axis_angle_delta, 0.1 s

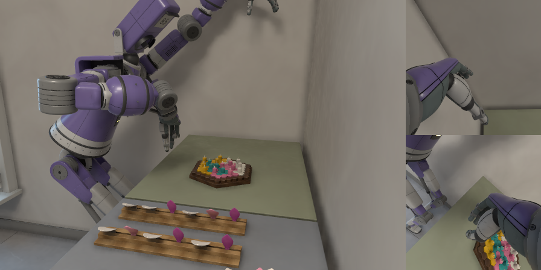R 297 -239 914, 1 0 -100, 1 100 0, 22, tips 15 29 124, 24 65 126, 6 66 126, -10 40 66. L 634 136 1400, 22 -21 -95, -96 -22 -17, 96, tips 15 12 123, 21 -106 124, 4 -106 125, -13 -107 122. Base. Camera 508 -1271 1251, -8 96 -27, 100 9 1

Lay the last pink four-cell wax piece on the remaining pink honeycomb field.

right position: -0.6 0.0 0.0; rotation: 0.04 0.42 -0.91 1.4; gripper: 2.2; thumb: 0.0 -0.1 0.0; index: 0.0 0.0 0.0; middle: 0.0 0.1 0.0; ring: 0.0 0.0 0.0
left position: 0.0 0.0 0.0
